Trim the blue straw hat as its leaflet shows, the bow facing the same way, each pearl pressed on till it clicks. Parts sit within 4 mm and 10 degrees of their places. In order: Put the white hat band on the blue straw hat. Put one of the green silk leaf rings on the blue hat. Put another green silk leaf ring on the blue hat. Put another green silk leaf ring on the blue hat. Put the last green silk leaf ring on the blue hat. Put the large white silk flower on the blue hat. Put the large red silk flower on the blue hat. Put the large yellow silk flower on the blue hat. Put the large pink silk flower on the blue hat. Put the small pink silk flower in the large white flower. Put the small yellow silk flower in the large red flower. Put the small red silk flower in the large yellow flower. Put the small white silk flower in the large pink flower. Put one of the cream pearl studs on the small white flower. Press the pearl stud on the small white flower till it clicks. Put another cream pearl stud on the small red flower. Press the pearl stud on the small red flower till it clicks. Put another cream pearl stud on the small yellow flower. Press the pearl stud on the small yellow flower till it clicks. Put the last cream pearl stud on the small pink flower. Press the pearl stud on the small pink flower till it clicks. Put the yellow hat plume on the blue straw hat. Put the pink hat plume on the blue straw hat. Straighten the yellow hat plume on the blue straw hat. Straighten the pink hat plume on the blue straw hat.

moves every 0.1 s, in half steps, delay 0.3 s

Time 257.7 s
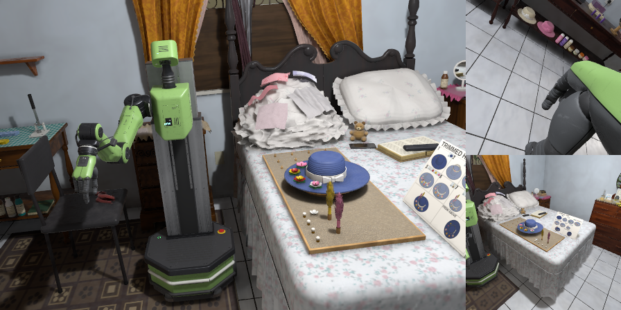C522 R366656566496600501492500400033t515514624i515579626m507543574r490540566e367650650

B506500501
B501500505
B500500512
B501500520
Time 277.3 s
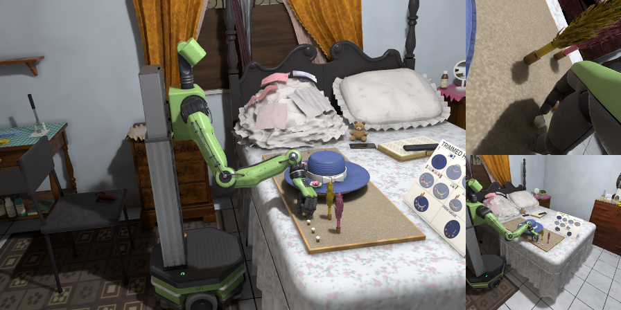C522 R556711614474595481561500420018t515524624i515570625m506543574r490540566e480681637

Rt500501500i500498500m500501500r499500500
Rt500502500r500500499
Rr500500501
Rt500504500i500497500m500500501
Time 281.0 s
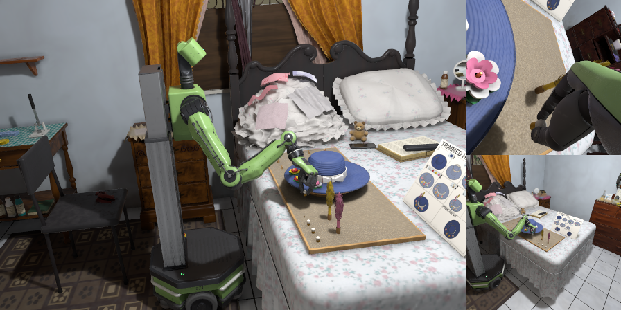C522 R560694632481595473581500441004t515533624i516558625m507545564r490543557e485682642

R492484576499464498500
R486486577497464497500
R482484576497462495500
R479486579497462495500
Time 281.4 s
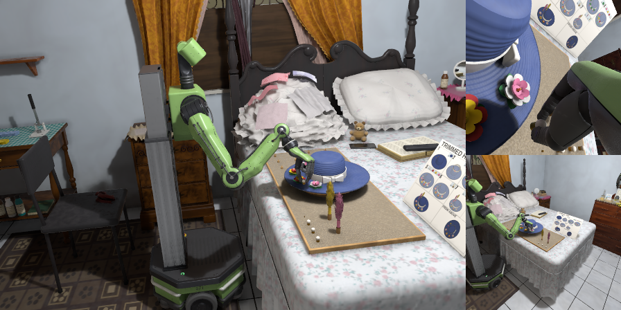C522 R561688646490594468594498465003t515533624i516558625m507545563r490544556e486686649

R481490582499462496500
R484494585500462498500
R490498586502464500500
R498502586501464502500
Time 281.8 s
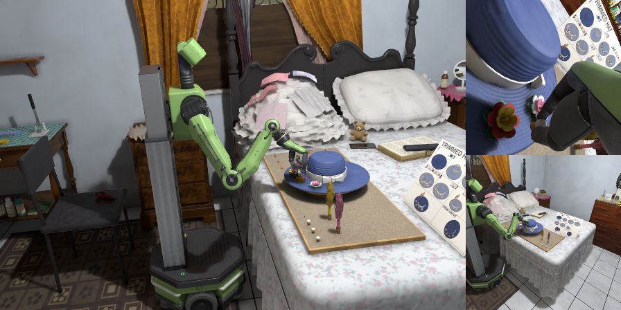C522 R558685662502593464599494491003t515533624i516558625m507545563r490544556e485691657

R508506588503462505500
R520508589503462507500
R530510589500464508500
R537512587501464506500
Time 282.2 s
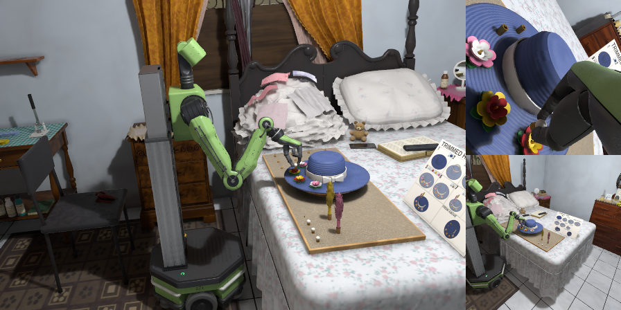C522 R556684679512593466598494517003t515533624i516558625m507545563r490544556e485696671

R538518583501466504500
R531522569500472502500
R523522551500480502500
R512514527
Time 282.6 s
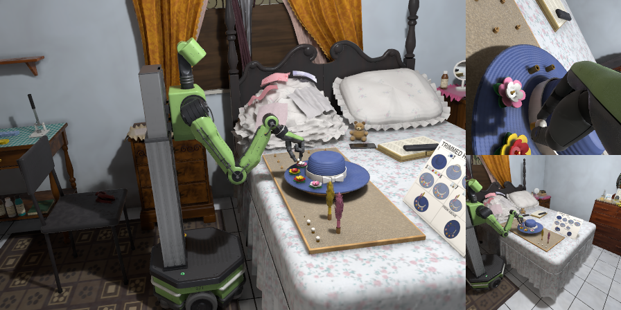C522 R562685696515594470591498542003t515533624i516558625m507545563r490544556e490696689

R504506511500496500500
hold
hold
R498508501
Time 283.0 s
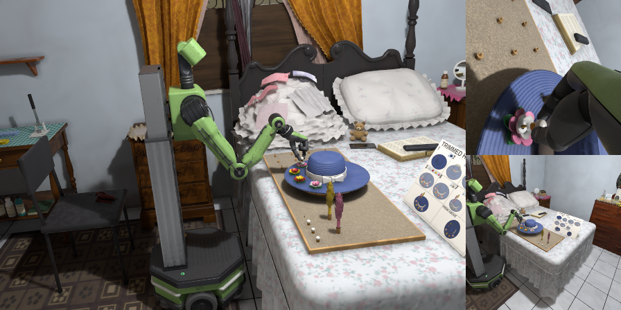C522 R567689707518595473583500555003t515533624i516558625m507545563r490544556e491695698

R495514503
R495518503
R498518501500500500500
R500514500
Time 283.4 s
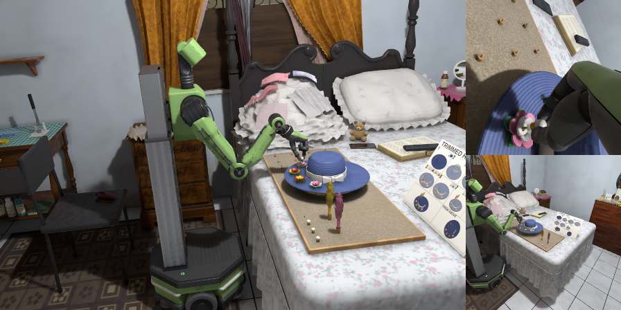C522 R567689707518594473583500556003t515533624i516558625m507545563r490544556e490695698

hold
hold
hold
Rt501505499i501495499
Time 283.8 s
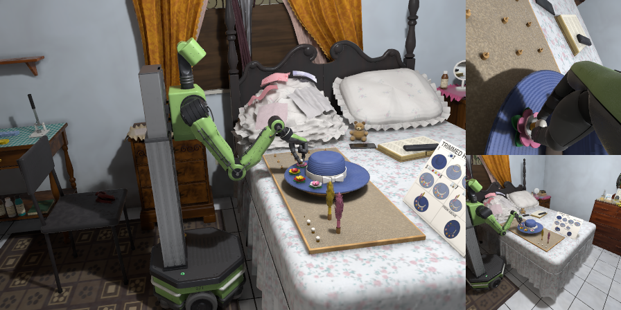C522 R567692707518595473583500556003t515533624i516558625m507545563r490544556e488696698

Rt500499500i500499500
Rt500498500i500501500
Rt500497500i500503500
hold
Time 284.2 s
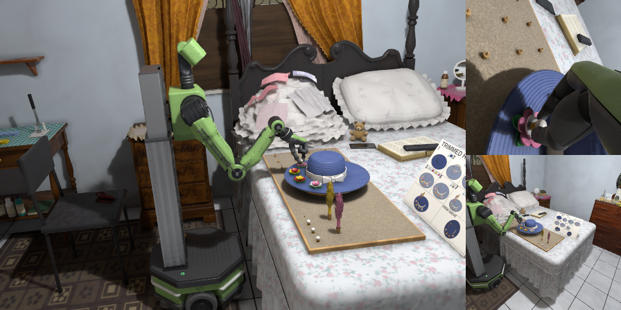C522 R567692707518595473583500556004t515533624i516558625m507545563r490544556e488696698

hold
Ri499502500m500500503r500498504
Ri499502500m500499506r500499505
R500498500m500499504r500499505
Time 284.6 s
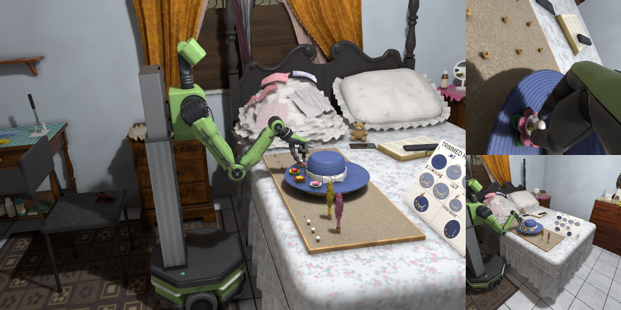C522 R567692707518595473583500556008t515530624i516561625m507545563r490544556e488696698

R499492498i500501500m500499506r500499505
R499486496500502500500m499501504r500499505
R501484496r500498504
R502486499m500500502
